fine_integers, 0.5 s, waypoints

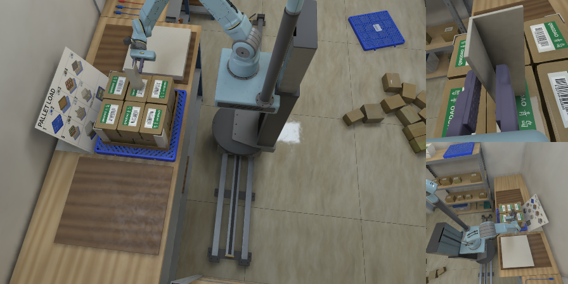R 526 227 310, -1 97 -25, 100 1 0, 17. Base. Camera 105 976 1391, 4 -39 -92, -99 -12 0
52596,22736,30963,-13831,-13966,-10783,1699,0,0,0

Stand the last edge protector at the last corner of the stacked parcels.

52547,23242,32820,-18099,-18225,-6537,1700,-1,7,0
